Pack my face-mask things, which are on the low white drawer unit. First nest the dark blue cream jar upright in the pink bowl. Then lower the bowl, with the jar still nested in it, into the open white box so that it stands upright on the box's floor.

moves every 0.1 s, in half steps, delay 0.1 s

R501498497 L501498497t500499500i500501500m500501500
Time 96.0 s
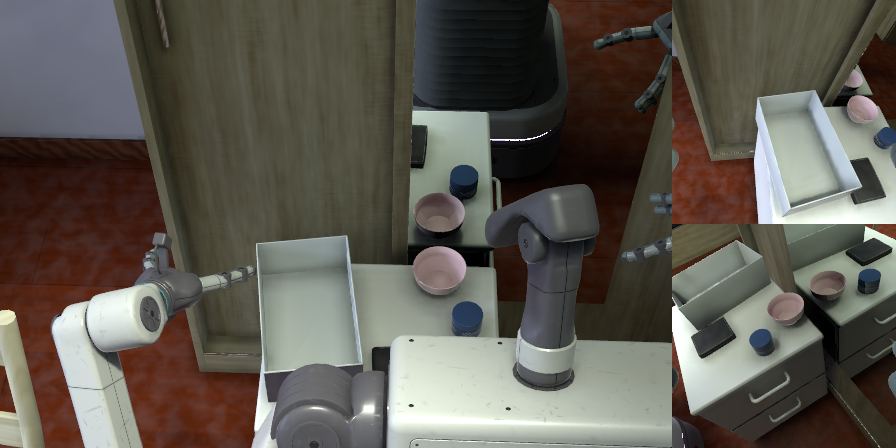C551 R614854529424555534550517585126t500425646i512574647m488574647e683849419 L440830496526558577596488476126t500575645i512426647m488426647e437862385

L509510506t500494500i500506500m500506500
L525530520498500497500t500488500i500512500m500512500
R500496500 L542550532498500494500t500488500i500512500m500512500
L554566543498500494500t500490500i500511500m500511500
L563574545498500497500t500493500i500511500m500511500
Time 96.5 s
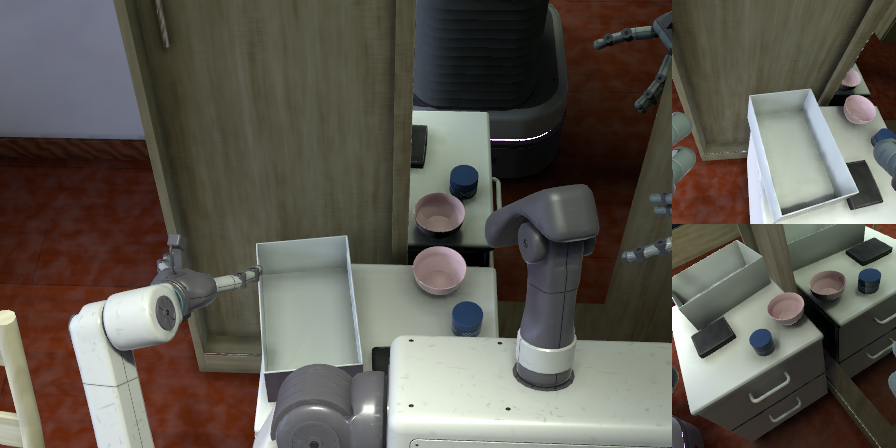C551 R614854529424555534550517585126t500425646i512574647m488574647e683849419 L448840503528558576596484476106t500562646i512439647m488439647e440864385

L569574544496502498500t500495500i500511500m500511500
L571572540497504499500t500495500i500511500m500511500e513514516
L571568540498506501500t500494500i500504500m500504500e511516521
L574568538497506502500t500493500i500504500m500504500e511516524
L577566534497506502500t500492500i500503500m500503500e508514528
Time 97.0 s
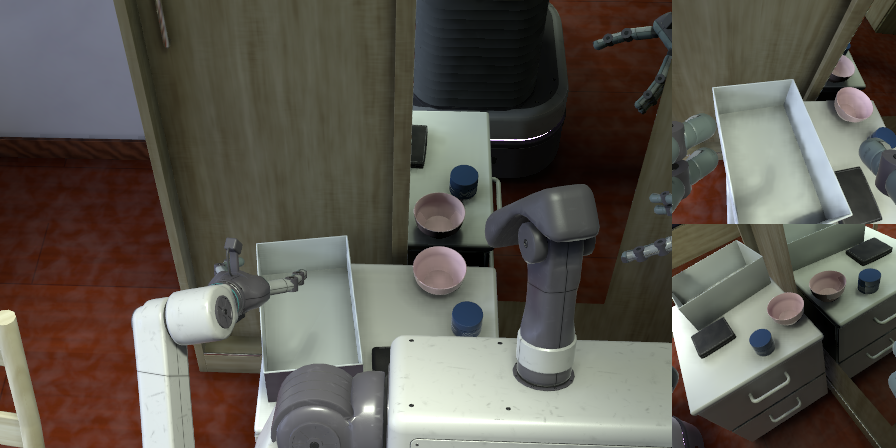C551 R614854529424555534550517585126t500425646i512574647m488574647e683849419 L466859514531560573595484473085t500553646i512451647m488451647e443868388

L582564531498508504500t500499500i500504500m500504500e509516532
L581562529499510506500t500491500i500512499m500512499e510518534
L586562530499512506500t500499500i500501500m500501500e513520539
L587560527499512506500t500494500i500504500m500504500e517520541
L589556523500514507500t500501499i500495500m500495500e522520541
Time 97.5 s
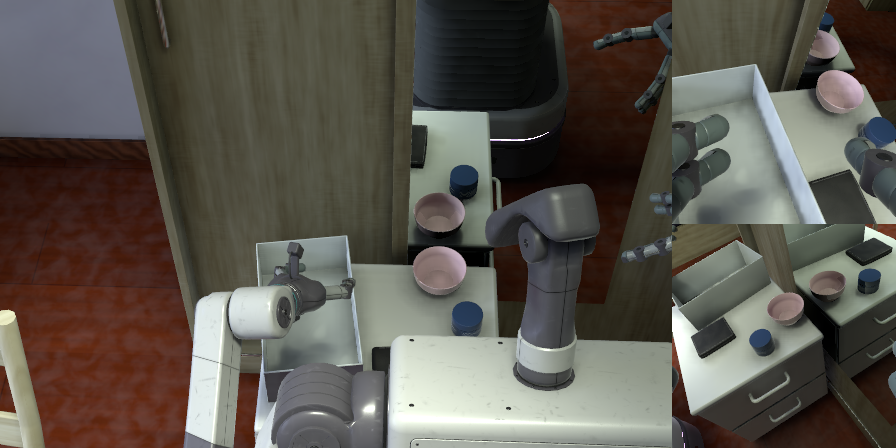C551 R614854529424555534550517585126t500425646i512574647m488574647e683849419 L488877523535563569593487465072t500547646i512458647m488458647e447872396

L592554521503516508500e524522541
L593554518503516508500e527522542
L593554518504516509500t500501500e530522543
L594550516504518509500e533518540
L594550513507520510500e535516539
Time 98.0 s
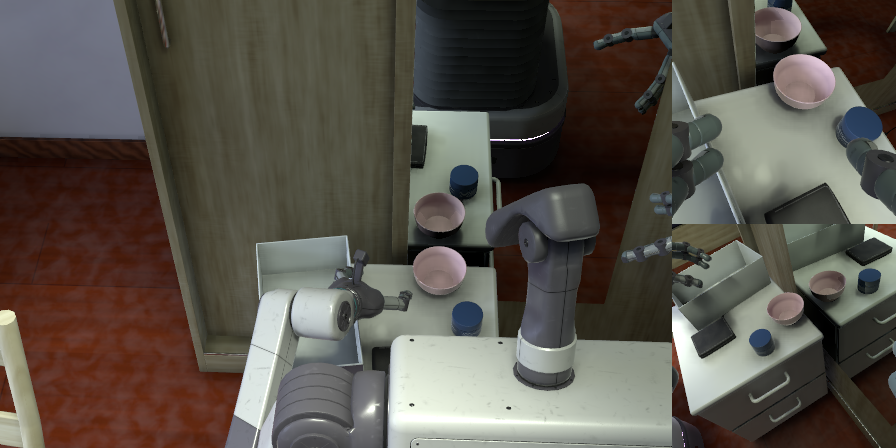C551 R614854529424555534550517585126t500425646i512574647m488574647e683849419 L512891529539565565588496452076t500547645i512454646m488454646e454877406

L594552513508520512500e535514539
L595554510508522512500e535514539
L591552508509522511500e531512537
L589554505512524511500e528510536
L573546503511520510500
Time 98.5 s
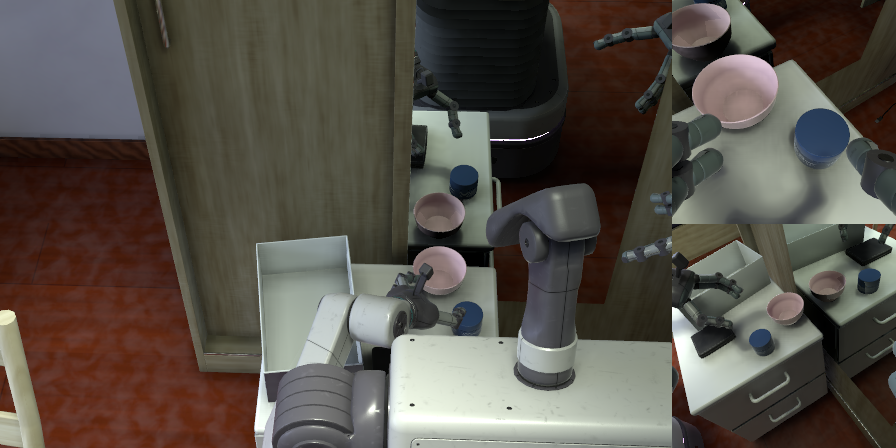C551 R614855529424555534550517585126t500425646i512574647m488574647e683849419 L537906532545564562576509436076t500547645i512454646m488454646e462881415

L550532501509516506500
L525518498505510504500
L509506499
hold
hold
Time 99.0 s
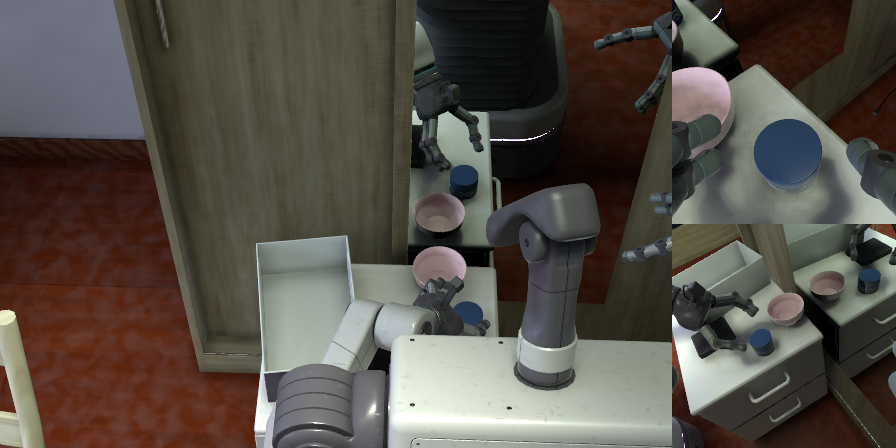C551 R614854529424555534550517585126t500425646i512574647m488574647e683849419 L544911532547564561571514431076t500547645i512454646m488454646e463881418

hold
hold
L499496498
L496494498
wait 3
L506514506
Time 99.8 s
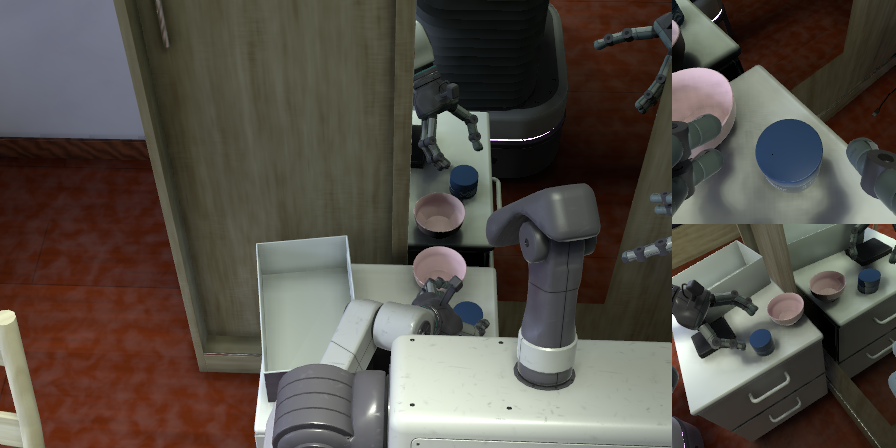C551 R614854529424555534550517585126t500425646i512574647m488574647e683849419 L544911532547564561571514431076t500547645i512454646m488454646e463881418

L512530511
L516538514
L513536513
L510528508
L505518504e515502505
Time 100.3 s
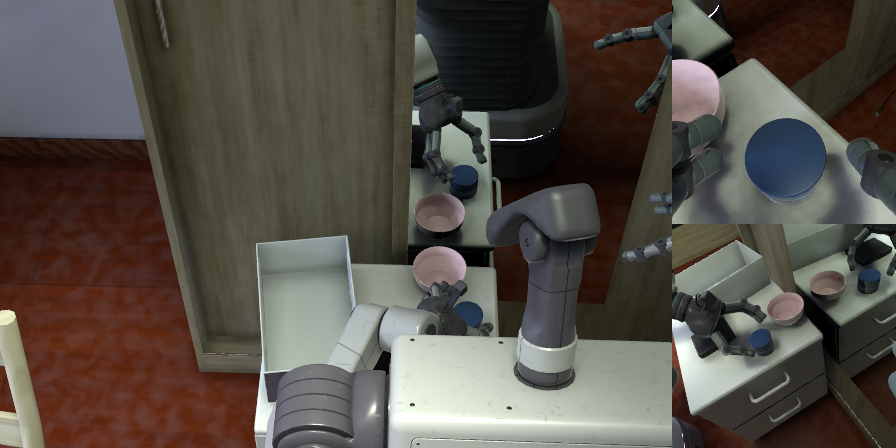C551 R614854529424555534550517585126t500425646i512574647m488574647e683849419 L547919535547564561571514431076t500547645i512454646m488454646e466881421

L501508502e513502501
Le507502503
hold
hold
Lt500497500i500503500m500503500
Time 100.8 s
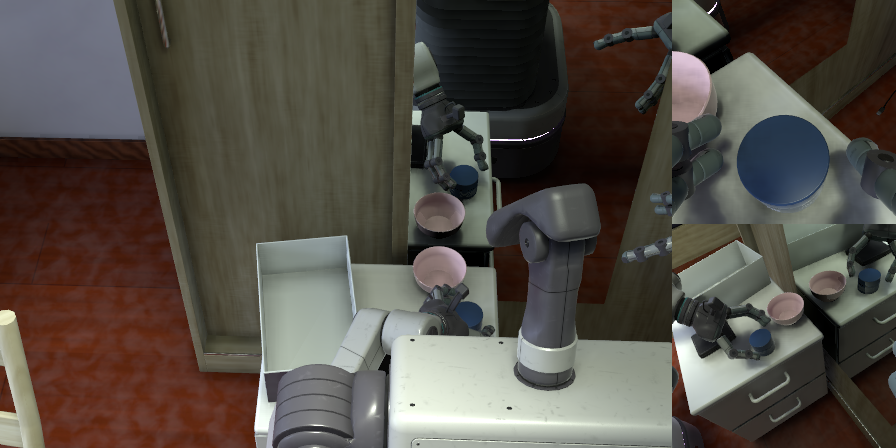C551 R614854529424555534550517585126t500425646i512574647m488574647e683849419 L547921536547564561571514431076t500547645i512454646m488454646e467882421

Lt500491500i500509500m500509500
L499498498t500488500i500512500m500512500
Lt500488500i500512500m500512500
Lt500498500i500502500m500502500
Lt500494499i500505499m500505499
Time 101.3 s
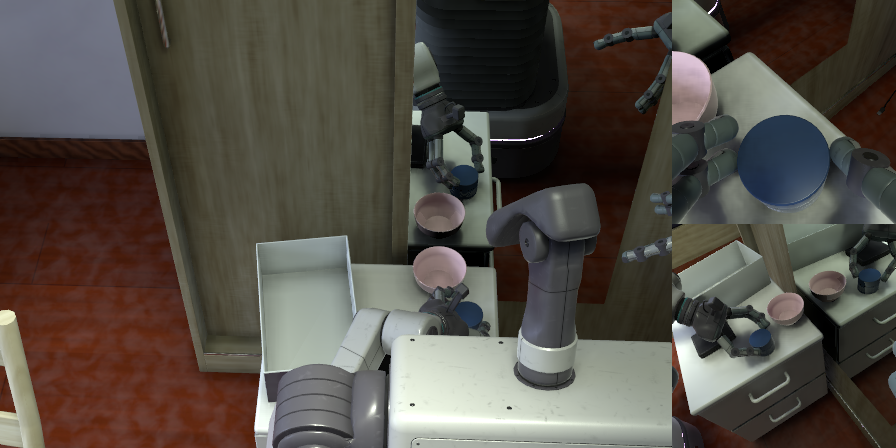C551 R614854529424555534550517585126t500425646i512574647m488574647e683849419 L547921536547564561571514431052t500535645i512466646m488466646e467882421

Lt500499500i500501500m500501500
Lt500495500i500504500m500504500
Lt500492499i500506500m500507500
Lt500489498i500508499m500509499
L500494500i500506499
L498478501t500490498i500505499m500512498
L498458504500498500500t500492499i500502500m500510499
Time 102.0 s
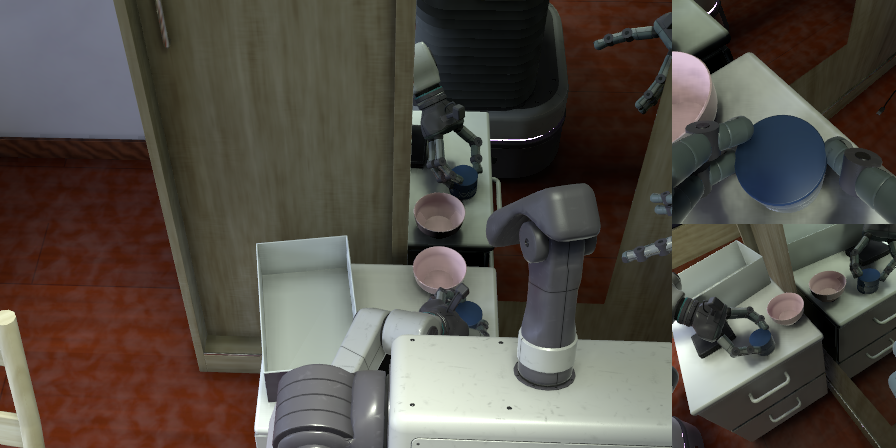C551 R614854529424555534550517585126t500425646i512574647m488574647e683849419 L547920536547564561571514431045t500532645i512475645m488466647e467882421

R498496497 L492434517501494502500t500494499i500499500m500509499
L487422535502490499500t500496500i500497501m500507499
L475432561502484499500t500498500m500507499
L467458578500482500500i500497501m500506499e533498550
L466482587500482500500t500498499i500497500m500505499
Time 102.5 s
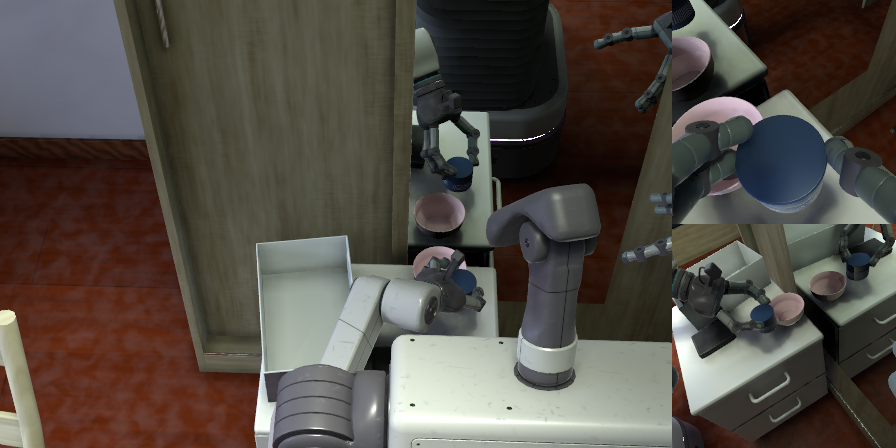C551 R614854529424555534550517585126t500425646i512574647m488574647e683849419 L543906547541563566577515438047t500533646i512473646m488466647e471882428

L464494585500484500500
L472506563t500498499i500498500
L482510538500496500500t500495499i500501500m500506499
L492506517t500492499i500504500m500509499
Lt500489498i500505499m500510498
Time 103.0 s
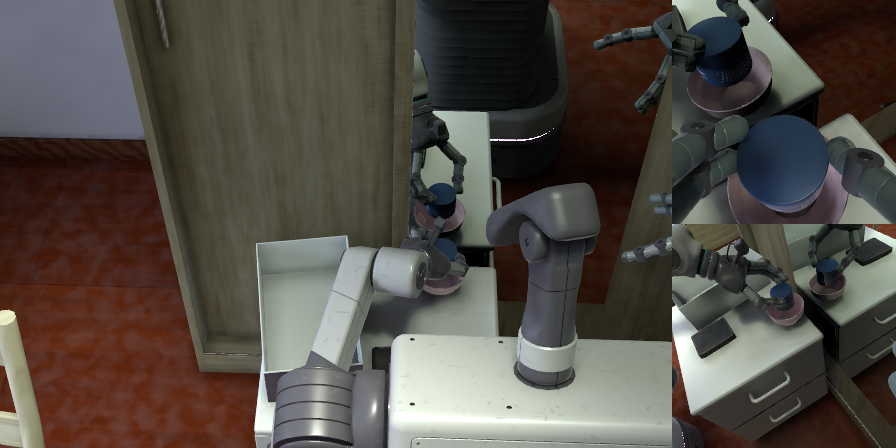C551 R614854529424555534550517585126t500425646i512574647m488574647e683849419 L537907562535564568582514444047t500533645i512472646m488466647e473880437

L499496498t500490498
Lt500493499i500501500m500509499
L499500498t500496499i500498500m500507499
L499518498t500498500i500497501m500506500e508502497
L498538497i500497501
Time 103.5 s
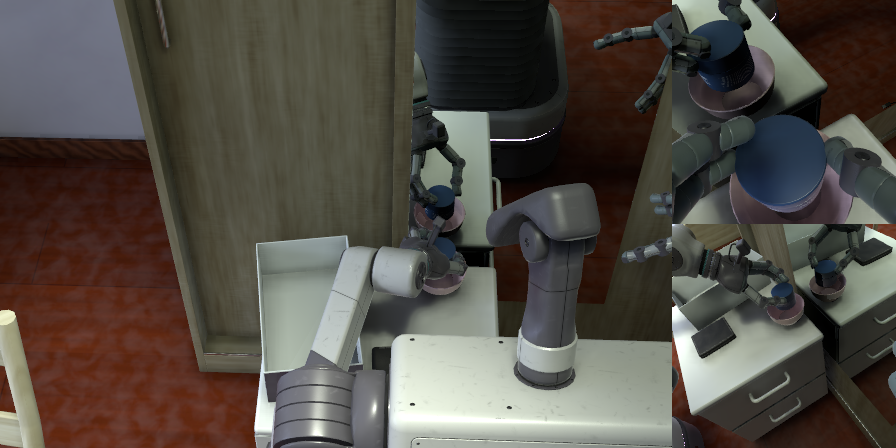C551 R614854529424555534550517585126t500425646i512574647m488574647e683849419 L537909562535564569582515444046t500533645i512474646m488465647e474880437

L498544497t500498500i500497501m500505500
L496538498m500505499
L499526498
L499518498
hold
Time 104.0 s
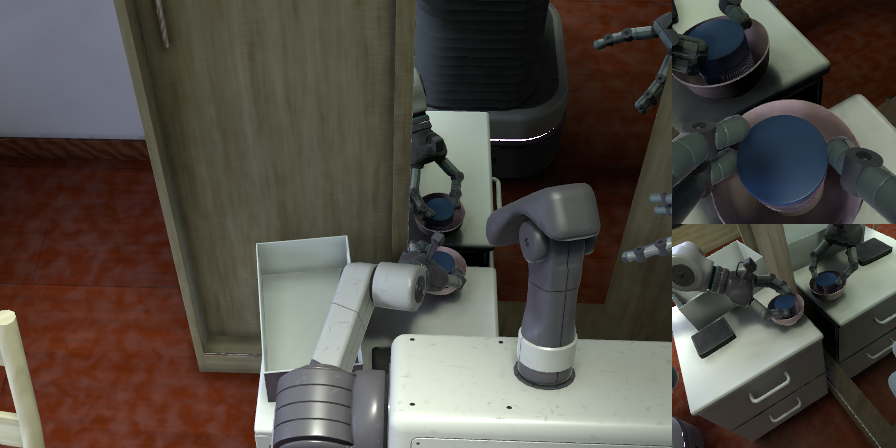C551 R614854529424555534550517585126t500425646i512574647m488574647e683849419 L537918562535564569582515444048t500534646i512471647m488466647e474880436

hold
L499496498
Lt500496499m500505499
hold
hold
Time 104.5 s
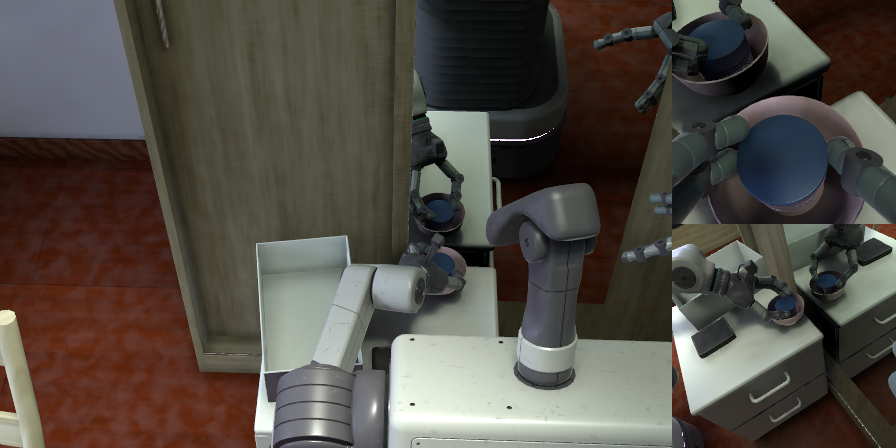C551 R614854529424555534550517585126t500425646i512574647m488574647e683849419 L537918562535564569582515444048t500533646i512471647m488466647e474880436

Lt500497500m500504500
Lt500499500m500501500
Lt500501500m500499500
Lt500501500i500498500m500499500
Lt500502500i500497500m500498500
Lt500503500i500496500m500497500
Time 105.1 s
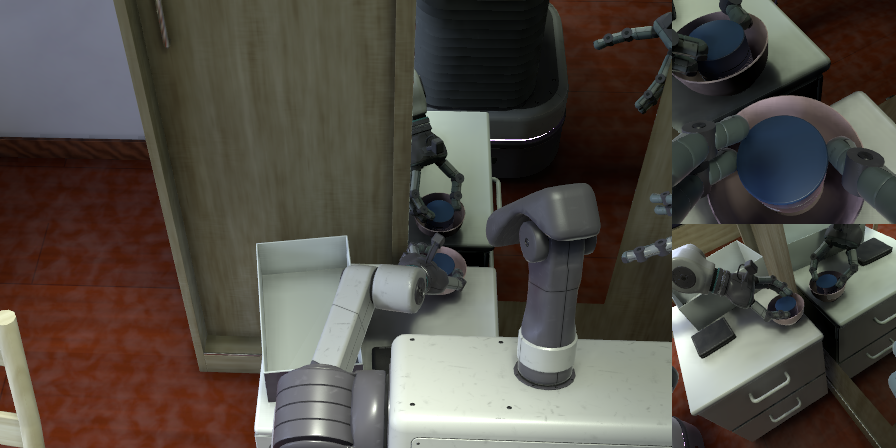C551 R614854529424555534550517585126t500425646i512574647m488574647e683849419 L537918562535564569582514444050t500535646i512470647m488465647e474880436

Lt500504500i500496500m500496500
Lt500503500i500494500m500498500
hold
Li500497500
L499496498t500503500
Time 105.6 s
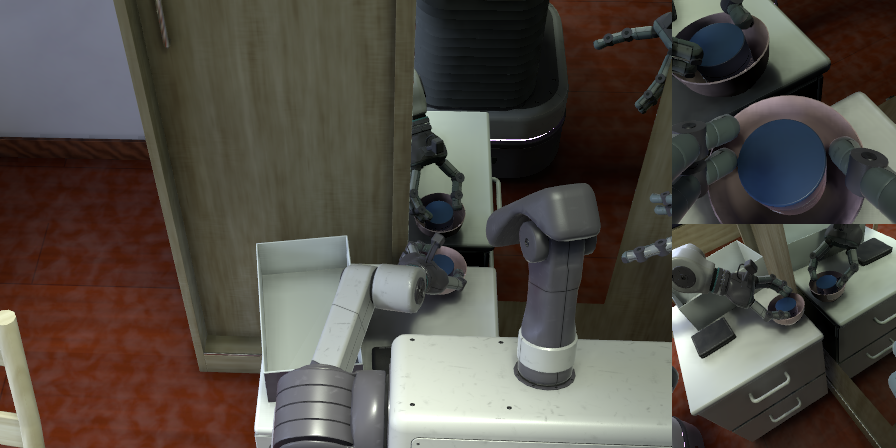C551 R614854529424555534550517585126t500425646i512574647m488574647e683849419 L537918562535564569582515444056t500537646i512464647m488463647e474880436

L499486498
L499476498
L499470498
L499472498t500499500m500500499e506500501
L499482498m500501500
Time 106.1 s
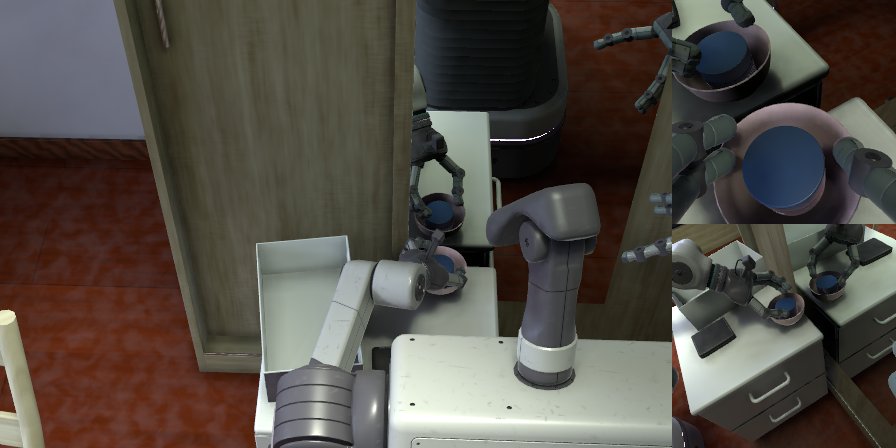C551 R614854529424555534550517585126t500425646i512574647m488574647e683849419 L536914562535564569582515444059t500539646i512464647m488462647e473880436

L499492498
hold
hold
L497498499500496496500t500502500i500497500m500497500
L497498499499494491500t500508500i500491500m500492500
L496500498498492489500t500514500i500486500m500486500
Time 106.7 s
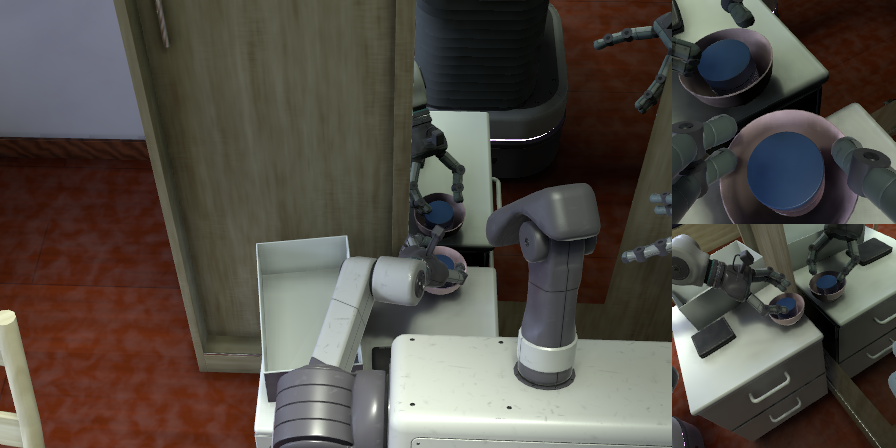C551 R614854529424555534550517585126t500425646i512574647m488574647e683849419 L536913562535563569583513446060t500539646i512463647m488462647e474880435

L496498498496492491500t500517500i500483500m500483500
L496498498496492491500t500519500i500481500m500481500
L497498499496492491500t500516499i500483499m500484499
L498500497496492491500
L498500497496492491500
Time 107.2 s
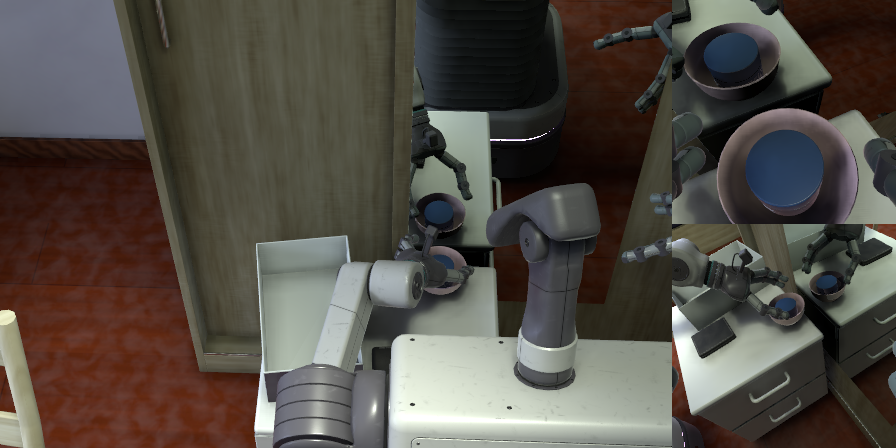C551 R614854529424555534550517585126t500425646i512574647m488574647e683849419 L536913562536562569587504451108t500563646i512438647m488438647e476881434

L496512498498494494500t500502500i500498500
L497526499
L499538498m500499500
L500540500
L497532499e506500506
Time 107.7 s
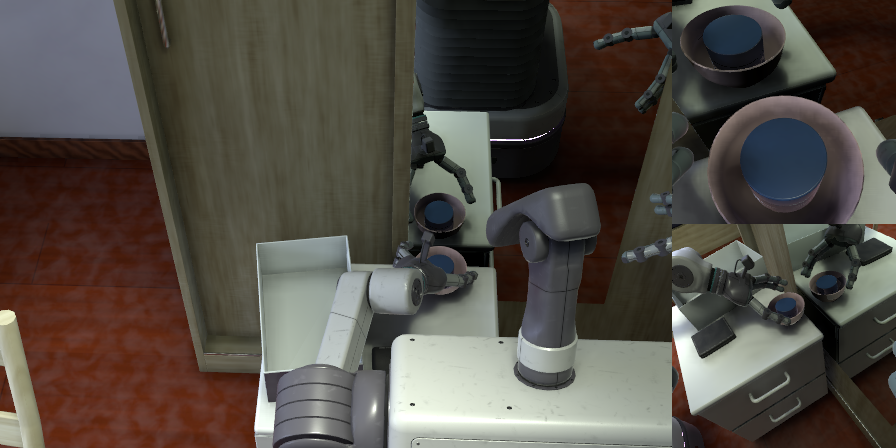C551 R614854529424555534550517585126t500425646i512574647m488574647e683849419 L536920561536562570589500454114t500566645i512435646m488435646e477881433

L497520499e508500505
L499510498
hold
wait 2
Lt500494500i500506500m500506500
Lt500488500i500512500m500512500
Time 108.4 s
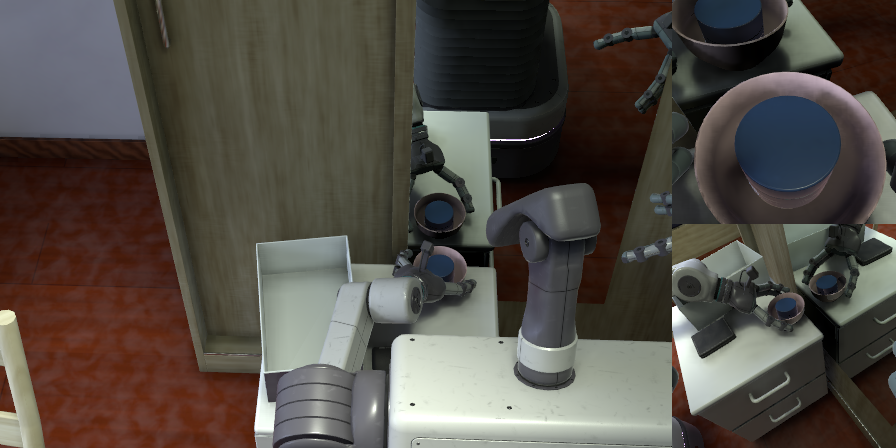C551 R614854529424555534550517585126t500425646i512574647m488574647e683849419 L535924562536562570589500454115t500566645i512435646m488435646e477881433

Lt500488500i500513500m500512500
Li500513500m500512500
Lt500498500i500505500m500505500
Lt500504501i500501501m500501501
Lt500500502i500503501m500502501
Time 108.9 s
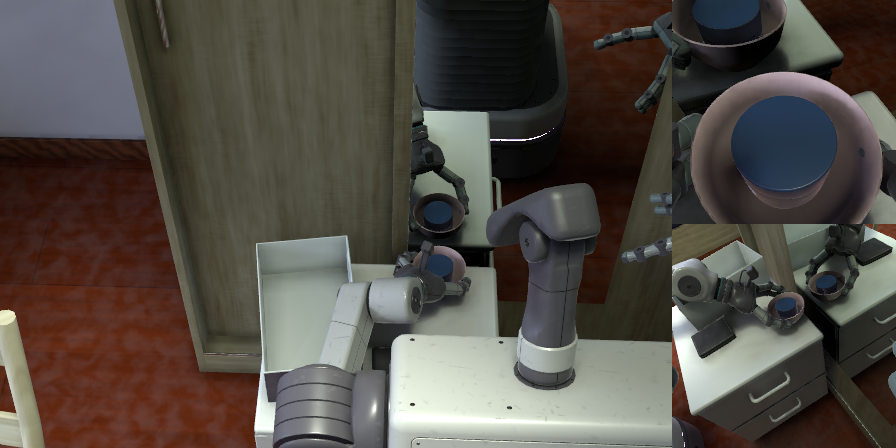C551 R614854529424555534550517585126t500425646i512574647m488574647e683849419 L535924562536562570589500454091t500556646i512448646m488449647e477881433

Lt500495502i500505501m500504501
L499488498t500494501i500506500
L499472498t500489500i500511500m500509500
L496446498
L491422497500498500500i500512500
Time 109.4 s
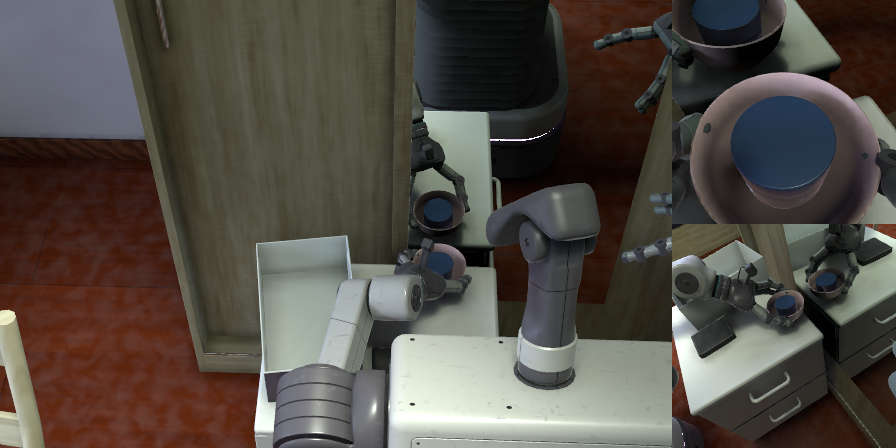C551 R614854529424555534550517585126t500425646i512574647m488574647e683849419 L535919561536562570589500454088t500554647i512448647m488451647e477882433

L480408494500494500500t500492500i500512500e500500496
L465404490500490500500e499502491
L445412485500488500500e492502484
L426430481500484500500e481502479
L412450478500482500500e474502471
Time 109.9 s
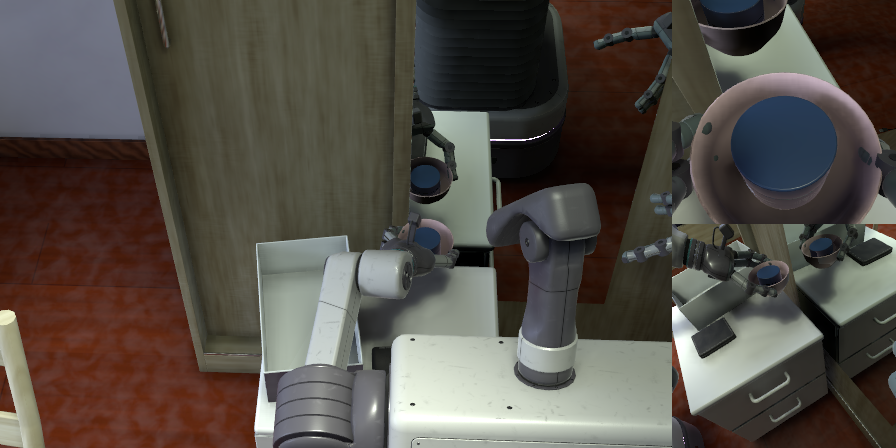C551 R614854529424555534550517585126t500425646i512574647m488574647e683849419 L524898558529562573593500463088t500555646i512449647m488452647e475882428

L404468474500480500500e473502465
L402482473500480500500e472500461
L398492475500480500500e472498461
L396496475500482500500e472496461
L399498473500484500500e471494462
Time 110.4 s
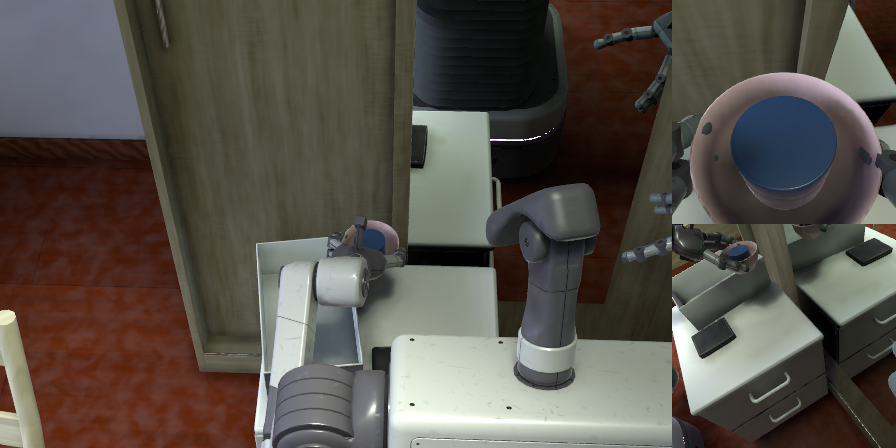C551 R614854529424555534550517585126t500425646i512574647m488574647e683849419 L498894552516562577598500479088t500555646i512449647m488452647e467882417

L402500473500486500500e467492464
L405504475500488500500e465490468
L420508480e469490475
L446516487e476492482
L471516492500498500500
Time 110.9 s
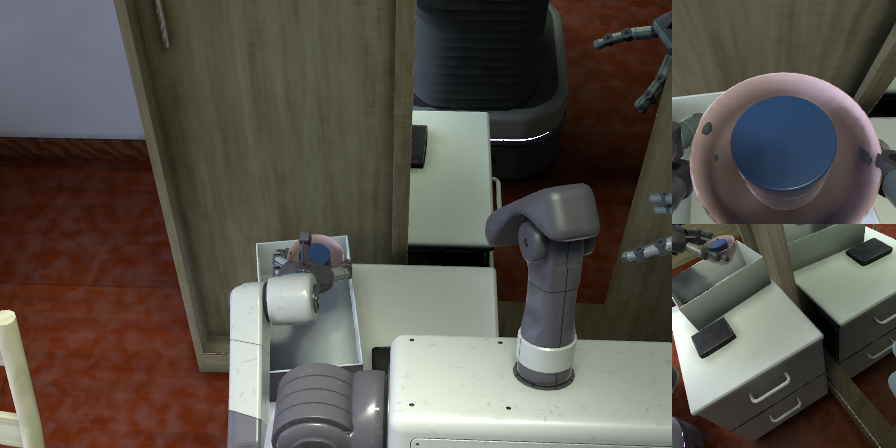C551 R614854529424555534550517585126t500425646i512574647m488574647e683849419 L477896546510562578599500487088t500555646i512449647m488452647e459879408

L488508496
hold
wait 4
L502496499
hold
hold
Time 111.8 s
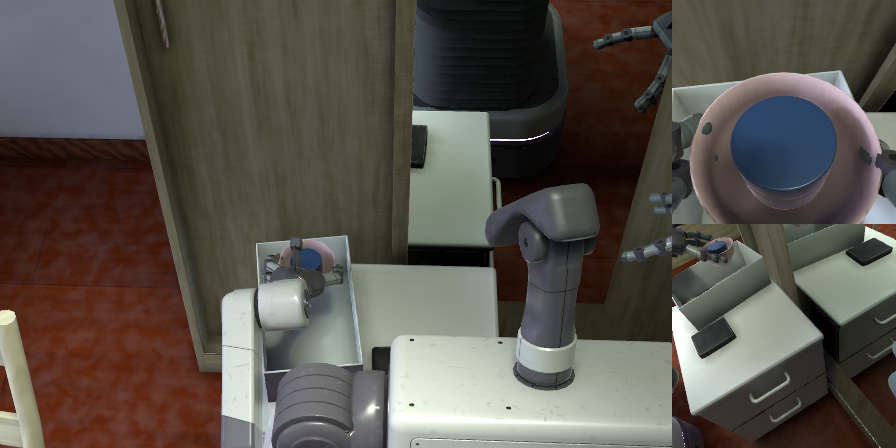C551 R614854529424555534550517585126t500425646i512574647m488574647e683849419 L476898546510562578599500488088t500555646i512449647m488452647e459879408

L501496497
hold
L501500497
L499518498
L499542498
L499566498
L499578498e507502496
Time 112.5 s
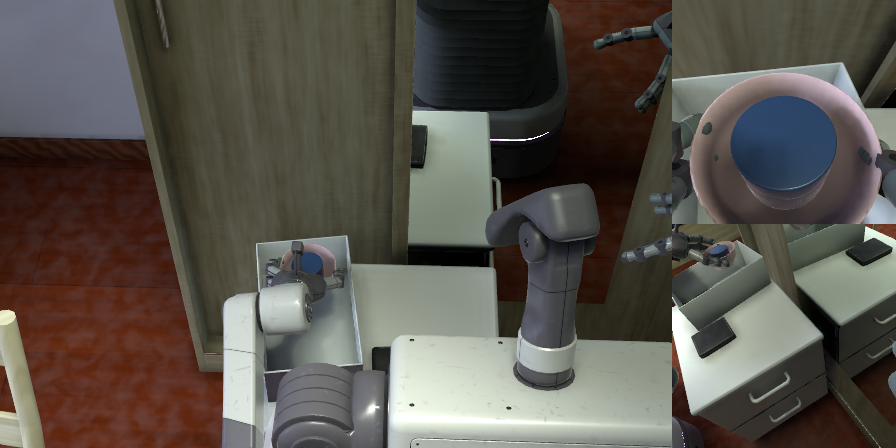C551 R614854529424555534550517585126t500425646i512574647m488574647e683849419 L476904546510562578599500487088t500555646i512449647m488452647e459879407

L498578497e509502499
L501564497e508502502
L499546498e503502505
L499530498e502502506
L499518498e502500506
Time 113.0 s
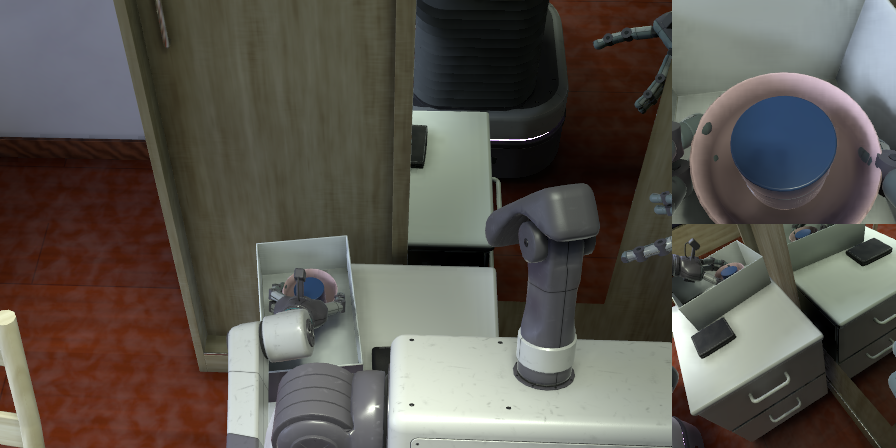C551 R614854529424555534550517585126t500425646i512574647m488574647e683849419 L476921546510562578599500487088t500555646i512449647m488452647e460880406

L499512498
hold
hold
hold
L500500500t500496500i500506500m500504500
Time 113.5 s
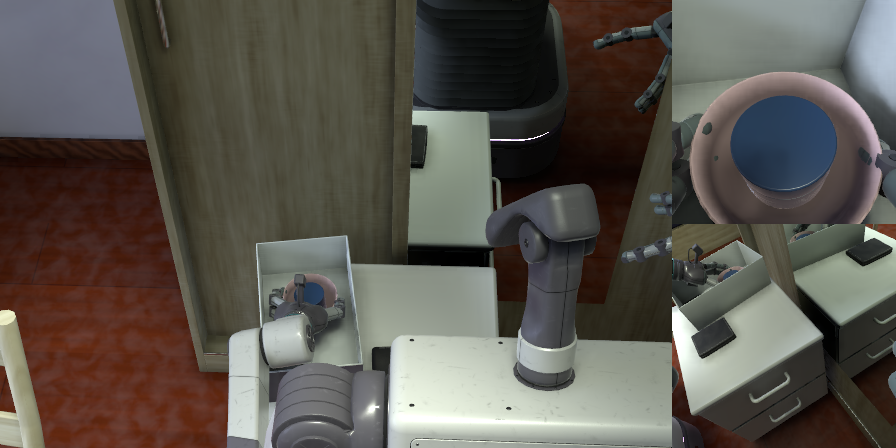C551 R614854529424555534550517585126t500425646i512574647m488574647e683849419 L476923546510562578599500487088t500555646i512449647m488452647e460879406

Lt500499500i500500501m500499500
Lt500501500i500499500
Lt500502500i500498500m500498500
Lt500502500i500498500m500498500
L499496498t500503500i500497500m500497500
Lt500505500i500494500m500491500
Lt500504500
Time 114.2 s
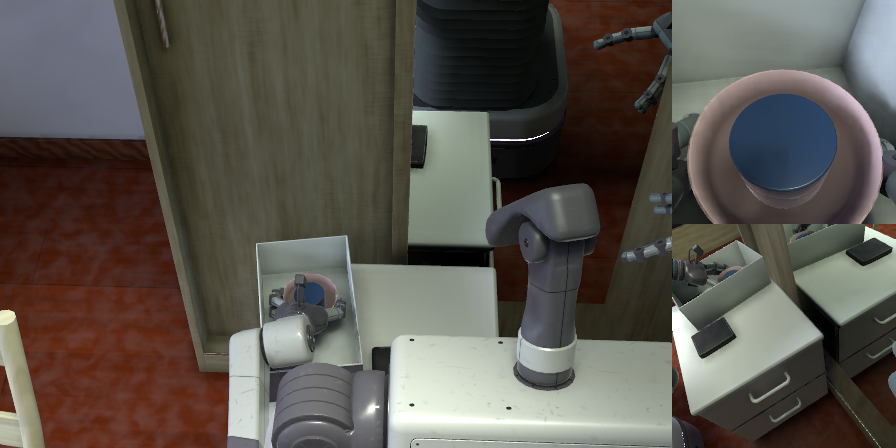C551 R614854529424555534550517585126t500425646i512574647m488574647e683849419 L476924546510562578599500487094t500558646i512445647m488449647e460879406

Lt500502500
Lm500497499
hold
hold
L499488491
L499474479
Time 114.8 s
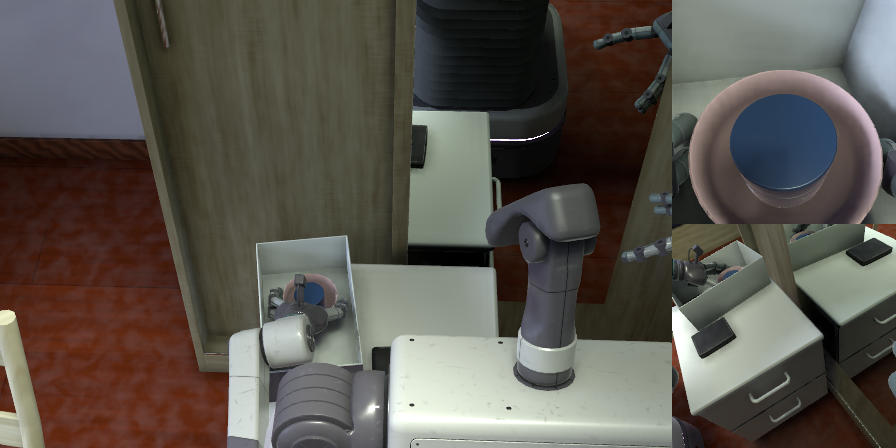C551 R614854529424555534550517585126t500425646i512574647m488574647e683849419 L476923545510562578599500487103t500561646i512441647m488441647e460879406

L499452462
L501428450
L501408447e497492454
L501394454e497492466
L500386464e495494482
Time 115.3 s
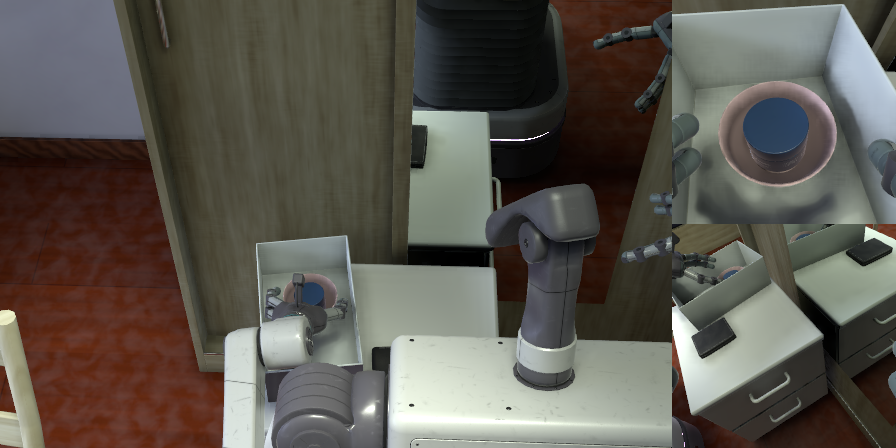C551 R614854529424555534550517585126t500425646i512574647m488574647e683849419 L476905534510562578599500488103t500561646i512441647m488441647e459877395

L498384468e490494495
L498396471e487496501
L498412475e488498508
L499438484e492500510
L498472494e497502509
